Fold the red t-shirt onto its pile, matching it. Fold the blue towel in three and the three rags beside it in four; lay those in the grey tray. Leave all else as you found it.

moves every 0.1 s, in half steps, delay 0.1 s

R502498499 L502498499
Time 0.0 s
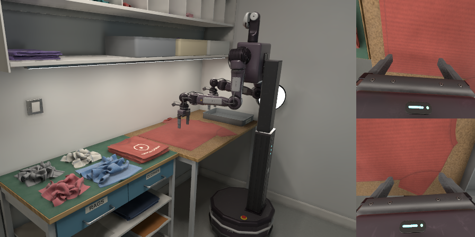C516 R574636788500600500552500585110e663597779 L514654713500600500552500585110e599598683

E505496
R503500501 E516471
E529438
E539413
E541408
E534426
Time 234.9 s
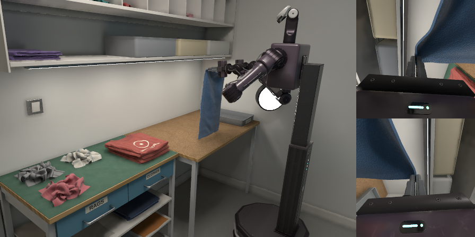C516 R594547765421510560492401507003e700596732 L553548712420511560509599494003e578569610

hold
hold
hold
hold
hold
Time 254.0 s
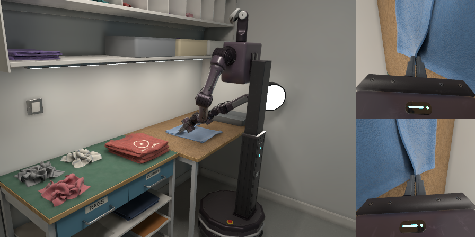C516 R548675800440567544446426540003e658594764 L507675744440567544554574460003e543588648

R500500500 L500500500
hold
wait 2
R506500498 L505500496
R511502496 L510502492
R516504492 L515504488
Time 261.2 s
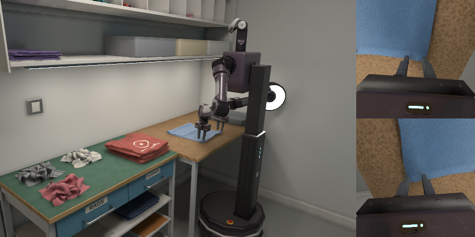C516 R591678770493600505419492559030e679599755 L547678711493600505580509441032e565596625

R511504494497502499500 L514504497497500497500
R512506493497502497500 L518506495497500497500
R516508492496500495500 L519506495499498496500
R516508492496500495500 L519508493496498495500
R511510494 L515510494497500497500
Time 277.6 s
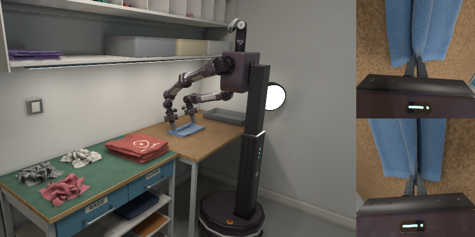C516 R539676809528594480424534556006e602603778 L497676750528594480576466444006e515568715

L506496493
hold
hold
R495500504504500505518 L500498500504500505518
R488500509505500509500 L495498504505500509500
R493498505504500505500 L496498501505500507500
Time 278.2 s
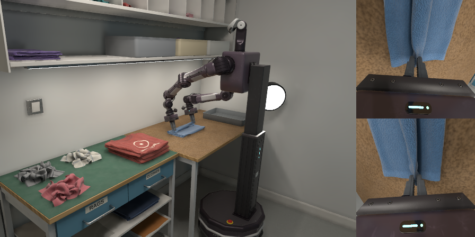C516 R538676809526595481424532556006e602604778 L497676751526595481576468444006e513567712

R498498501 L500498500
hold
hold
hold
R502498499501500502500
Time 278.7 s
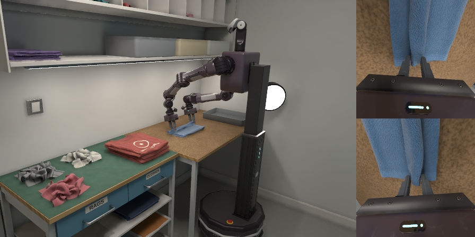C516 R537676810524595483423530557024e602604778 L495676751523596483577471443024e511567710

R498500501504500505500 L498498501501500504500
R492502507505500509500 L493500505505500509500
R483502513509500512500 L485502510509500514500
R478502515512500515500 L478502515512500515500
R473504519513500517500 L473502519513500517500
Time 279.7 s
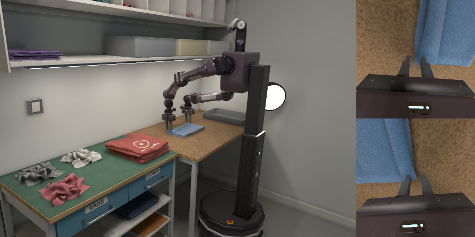C516 R526678818504600497420505559024e603604778 L484677759503600498580496441024e507565705

R492466507509500512500 L491466505509500512500
R497460503507500508500 L498460501508500510500
R504460499505500507500 L503460497505500507500
R509464495504500505500 L508464493501500504500
R515466490 L514466491
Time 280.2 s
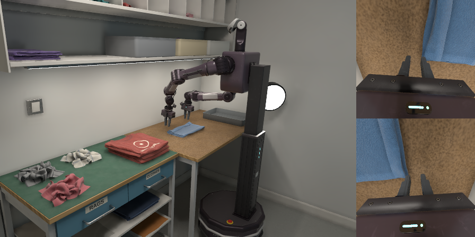C516 R523669820494600504420493559024e607606776 L482669761494600505580508441024e501560697

R519468488 L521466488e490478485
R523468487 L522466485e490478485
R522466485 L521466483e491482482
R520466486 L522468485
R520468486 L522468485
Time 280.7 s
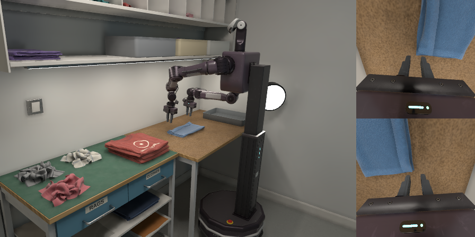C516 R528660817493600506420491559024e614609775 L486660758493600505580509441024e498554690

R518472487 L518472487
R517476489 L515476490500500500500
R512482493 L512482493
R509488495 L509488495
L505494496
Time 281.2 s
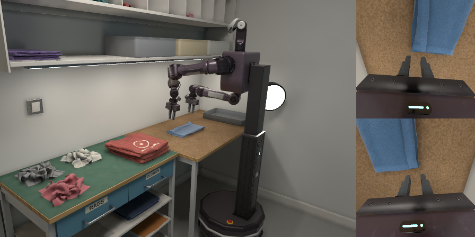C516 R532653814493600506420491559024e618610774 L490653755493600505580509441024e496551685

L504496499
hold
hold
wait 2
L501500502
L500500504
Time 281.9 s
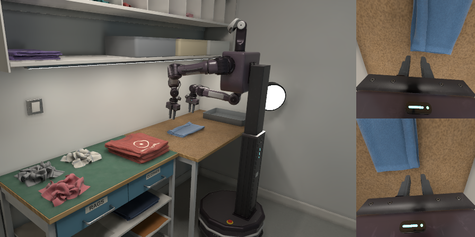C516 R532653813494600505420492559024e618610774 L491652755493600505580509441024e496550685

hold
hold
hold
R503504492497500499497 L510506498500500500497
R505514485 L517514500499500498493
R509522477497500497500 L524522502496500495500
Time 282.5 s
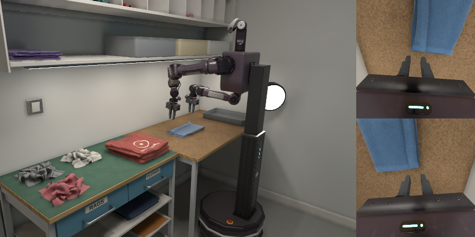C516 R532653813494600505420492559024e618610774 L491653755493600505580509441024e496551685

R510528470495500493500 L529528504495500493492
R509534467495500493492 L536534504495500493494
R509538462495500493500 L537538503495500493500
R510538460495500491495 L540540504495500491497
R512538459495500491500 L538538505495500491500
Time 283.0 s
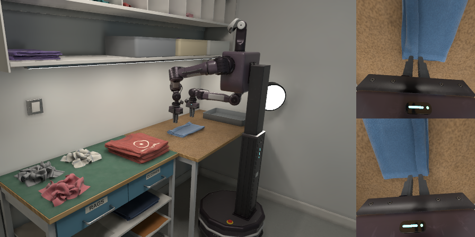C516 R534662805499600501419499559013e619611771 L499662756499600501581501441011e499556691

R511538462495500493497 L537538503493500494497
R511540466495500493500 L535540502495500493500
R507538478 L522540502e516520526
R503536492 L508536499
R502528499 L502526499500500500500
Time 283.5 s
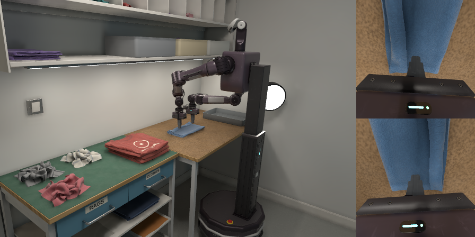C516 R536673796506600496420507559000e618611768 L508673757506600496580493441000e503563698

R502518499 L502518499
R500506500
L502500499
hold
hold
hold
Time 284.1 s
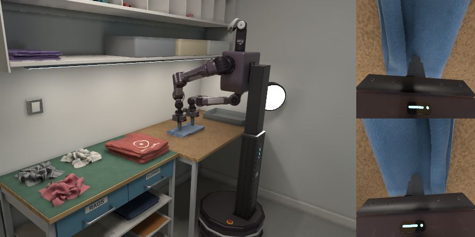C516 R536678795506600496420507559000e617610767 L508678757506600496580493441000e505565699

hold
R503500501 L502500499
R503502501 L502502499
R502502499 L504502499
R501502497 L504502499
R502504499 L502504499
R502504499 L502504499
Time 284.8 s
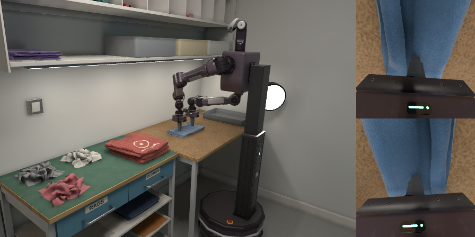C516 R536679795506600496420507559000e617610767 L508679757506600496580493441000e505566699

R502504499 L502504499
L502504499
R502502499
R502504499 L502502499
R502504499 L502504499
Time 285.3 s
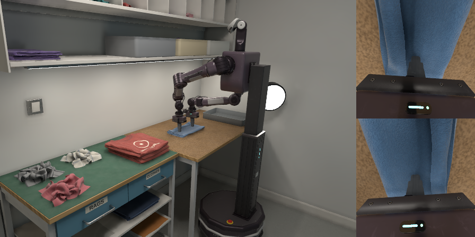C516 R536680796506600496420507559000e617610767 L508680757506600496580493441000e506567700

R502504499 L501504497
R502504499 L501504497
R502504499 L502504499
R502506499 L502504499
L502504499
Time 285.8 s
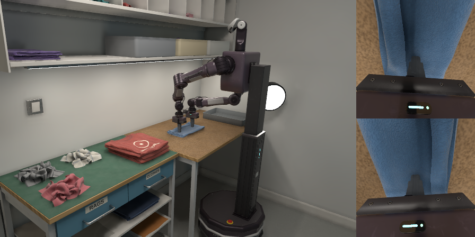C516 R536681796506600496420507559000e617610767 L508681757506600496580493441000e506567700

R502506499 L502506499
R502500499 L502498499
hold
hold
hold
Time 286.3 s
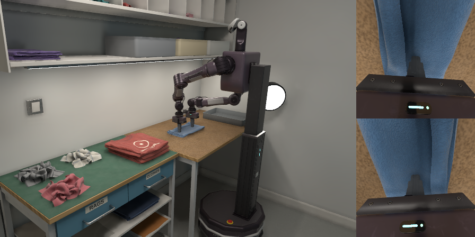C516 R536681796506600496420507559000e617610767 L508681757506600496580493441000e506567700

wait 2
R500500500498500501500 L500498500
R496498501 L496496501
R493498505 L491496504
R490498508 L488496507
R486498509 L486498509
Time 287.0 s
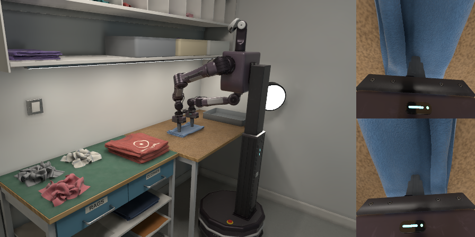C516 R535681796506600496420507559000e615610768 L507681758506600496580493441000e506567701

R483498513 L485498512
R485498512 L485498512
R485498512 L485498512
R485498512 L485496512501500502500
R485496512501500502500 L485494510
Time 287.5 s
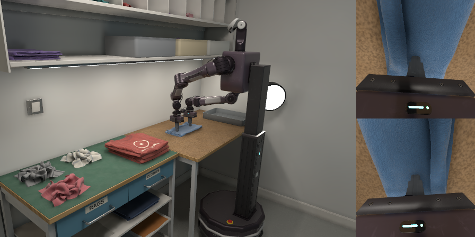C516 R530680799506600495420507559000e611608770 L502680761506600496580493441000e508567704

R485494512 L485494510
R485494510501500502500 L485496510501500502500
R483494511 L487496511
R485496512501500502500 L486494509501500502500
R485494512503500503500 L485494510501500504500
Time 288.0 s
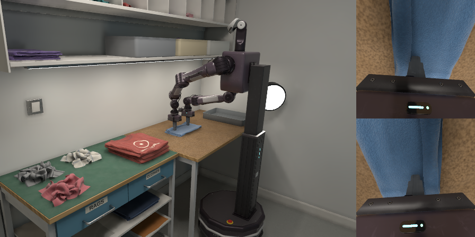C516 R526680803505600496420506559000e606606772 L497679765505600497581494441000e510567708

R487496511503500503500 L485496510
R485496512503500503500 L485496510503500503500
R485498510501500504500 L485498510504500505500
R485498510502500506500 L485498510504500505500
R485496512504500505500 L487496511501500504500
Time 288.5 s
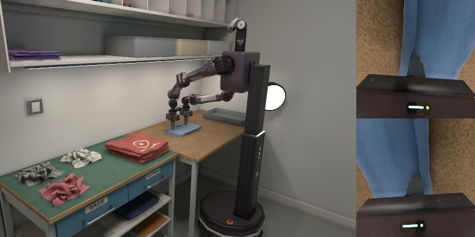C516 R521679806502600498419503559000e602604774 L492679768502600499581498441000e511567710

R486496514504500505500 L485496510501500504500
R486498514 L485496510504500505500
R483498513503500503500 L486496509504500505500
R485496510504500505500 L485496510
R486496509 L486496509503500503500
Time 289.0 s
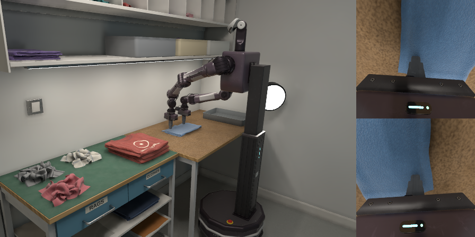C516 R516679810499600501419498559000e599602776 L488678772498600501581503441000e513567713

R490498508501500504500 L492496507
R493496505 L493496503501500504500
R497496503 L498498501
hold
hold
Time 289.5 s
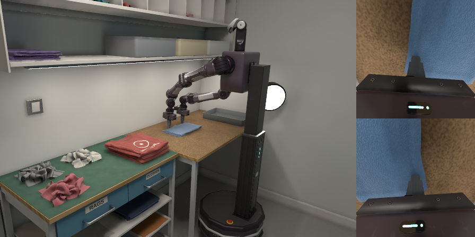C516 R513678812496600502419495559000e597600777 L484678774496600503580505441000e515568715

L503496497
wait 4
R503498497 L504496494
hold
hold
hold
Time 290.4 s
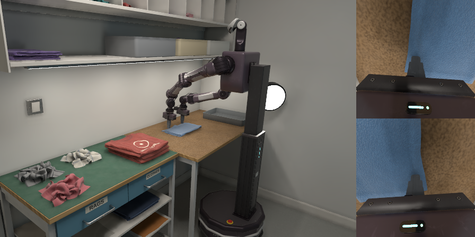C516 R513678812496600502419496559000e597600777 L484678774496600503580505441000e515567715

R503490501501500502500 L502490495
R504480505503500501508 L500480496501500502508
R505472507503500503500 L496470495
R504466509501502504512 L495466493503500503512
R505460513501502504500 L492460490
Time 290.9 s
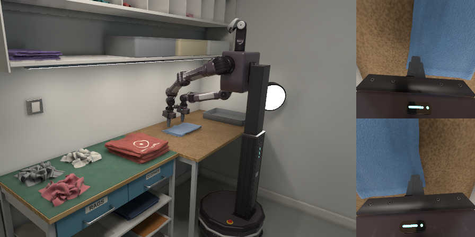C516 R513674813494600504419493559000e599601777 L483674774494600504580507441000e512565713

R508456516503500501521 L491458486501500504515
R515460518 L490458480
R522464519500500500506 L492464473500500500506e479472474
R523468517 L492468473
R518472514500500500503 L493472477500500500503
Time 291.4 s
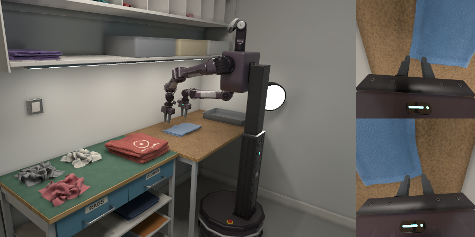C516 R516664818493600505420492559027e603603778 L480664769492600505580509441027e504558704

R512480510 L496480484
R509488507 L498486490
R508494503
hold
L501498497
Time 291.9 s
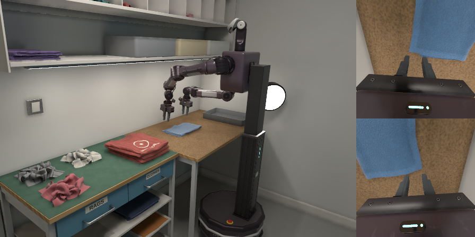C516 R519660820493600505420492559030e605604778 L479660766493600505580509441030e501554699

hold
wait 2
L502498499
L503500501
hold
hold
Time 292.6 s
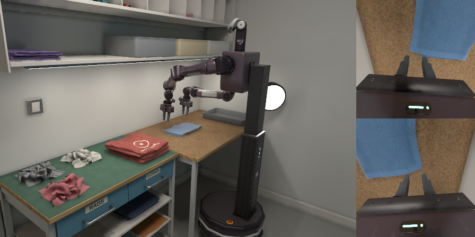C516 R519660820493600505420492559030e605604778 L478660766493600505580509441030e501554699

hold
R504498499
R507498495 L507498495 B503500500
R512498493 L514498491 B506500500
R515500490 L515498488 B509500500
R517500489 L517500487 B511500500
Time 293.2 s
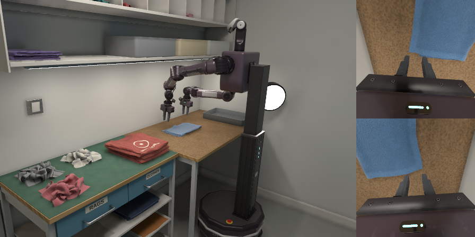C516 R519660820493600505420492559030e605605779 L479660766492600505580509441030e500554699

R522500485 L522498485 B512500500
R524498484 L526498484 B513500500
R527498481 L525498482 B514500501
R527498481 L525498482 B514500501
R524498484 L524498484 B513500500
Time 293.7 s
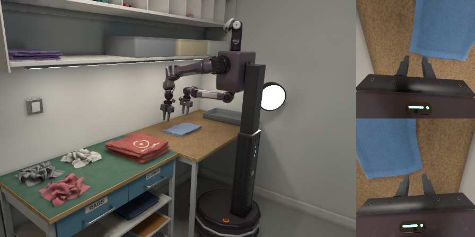C516 R519660820493600505420492559030e606608780 L479660766492600505580509441030e492554698

R521498488 L523498487 B512500500
R519500488 L519498488 B510500500
R515500490 L515498490 B508500500
R511498494 L511498494 B505500500
L505498496
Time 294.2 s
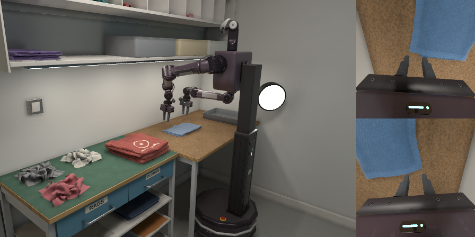C516 R519660820493600505420492559030e606610781 L479660766493600505580509441030e487554697

R504498499
hold
hold
hold
hold
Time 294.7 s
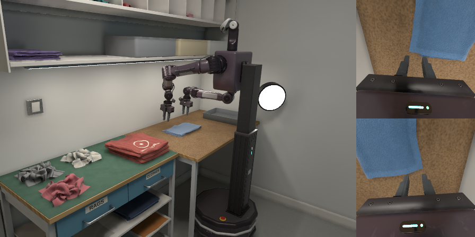C516 R519660820493600505420492559030e606610781 L479660766493600505580509441030e486554697

R500506500499500498500 L498504501499500498500
R498512501497500497500 L496512500497500497500
R493518503496500495500 L492518501496500495500
R489524504495500493500 L489524504495500491500
R488530507495500491500 L485530506494500489500
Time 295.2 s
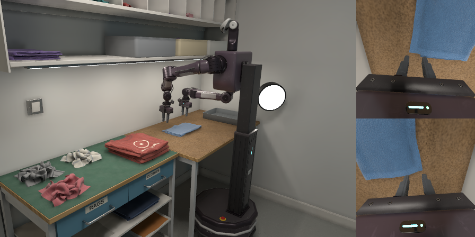C516 R517663821497600502420496559030e603609782 L477663766496600503580505441030e487556700

R488532507492500490500 L484532504494500489500
R489528504493500492500 L486528503495500491500
R493522503495500493500 L488524502493500494500
R496516501498500494500 L494516500496500495500
R498510501 L498508501
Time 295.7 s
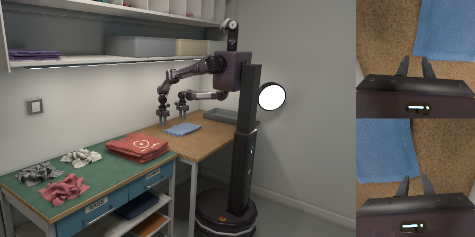C516 R514671823505600496420506559030e594605785 L472672768505600496580494441030e493561711

L499502498
R501500497500500500500
hold
R502498499
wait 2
R503498501 L504498499
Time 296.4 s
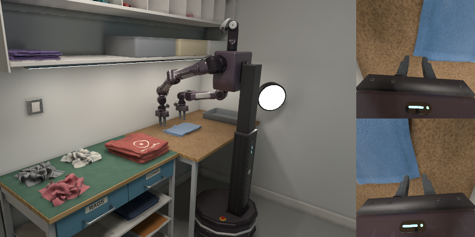C516 R513673823506600496420507559030e592604786 L472672768505600497581494441030e494562713

hold
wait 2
R503504501 L503504497497500499500
R503508501497500499500 L503508497
R504514500 L504514499
R504516500499500498497 L504518499499500498497
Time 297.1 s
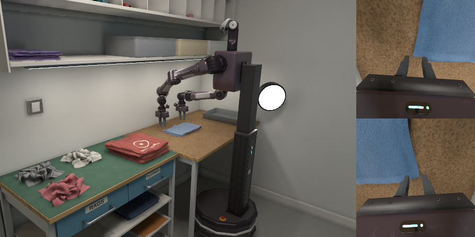C516 R513674823506600495420508559030e591604786 L472674768506600495581492441030e495563715

R505520502 L507522497
R505522502 L506522498499500498500
R504522500499500498500 L506520498
R504518500 L505516496
R502512499 L503510497
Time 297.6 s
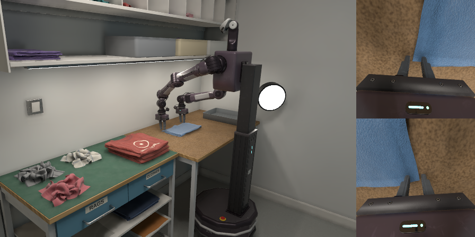C516 R514680824508600495420510559027e589602787 L472681768508600495580490441027e500568719

R502506499 L504506499
R502500499
hold
hold
hold
L504496494
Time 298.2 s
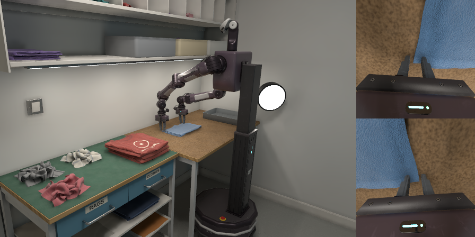C516 R514682824508600495420510559027e589602788 L472682768508600495580491441027e503570721

L506496493
hold
hold
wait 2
R504502499 L505500496
R504504499 L505502496
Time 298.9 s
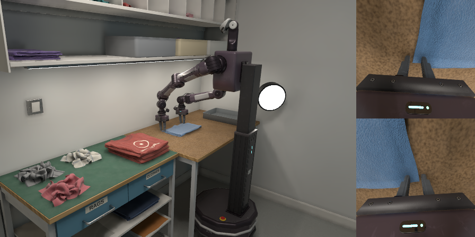C516 R514682824508600495420510559027e589602788 L473682768508600495580491441027e502570720

R504504499 L505504496
R504504499 L505504496
R504506499 L505504496
L505504496
hold
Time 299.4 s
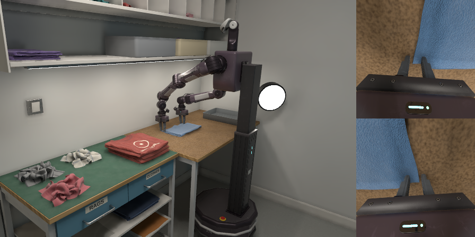C516 R514683824508600495420509559027e588601788 L473683768508600495580491441027e504571722

hold
R502506499
R504506499500500500495 L507504495500500500495
R505506496 L508504493
R507506495500500500492 L510504492499500498492
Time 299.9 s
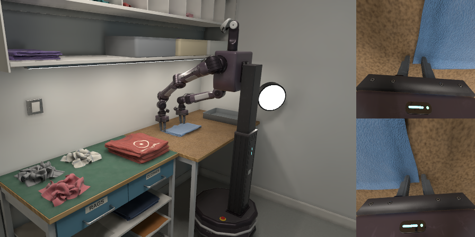C516 R514683824508600495420509559027e588601788 L473683768507600495580491441027e504571722

R509504495 L510502492499500498493
R511504494500500500492 L510502492500500500492
R509504495500500500492 L510504492
R509504495 L510504492500500500494
R511506494500500500494 L512502491
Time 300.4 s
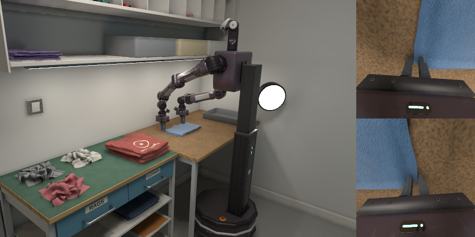C516 R515683823507600495420509559013e589602787 L473683767507600495580491441010e502570720

R512504493 L513504489500500500497
R514506491499500498497 L513504489
L512506487497500499497
R511506494 L509504490
hold
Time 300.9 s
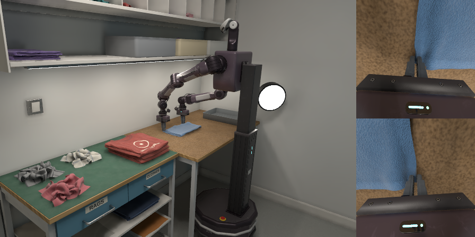C516 R516682822507600495420509559007e591603787 L475682767507600495580491441004e500569718

R507508495499500498497 L505506490
R505506496 L503506490500500500497
hold
hold
R508498499500500500497 L502496493499500503500
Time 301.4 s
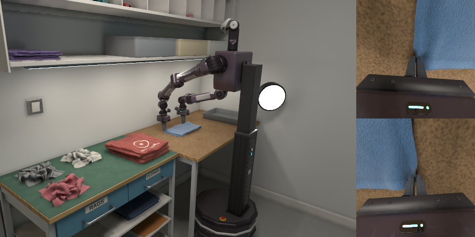C516 R516682822507600494420509559005e591603787 L476682767508600495580490441003e500569717

R513486499 L503484492
R517472500503498501500 L509470495500500504500
R519458499504498505500 L516454496502500506500
R525448493505500507500 L522444490505500507500
R529444485505500507500 L527442481505500507500
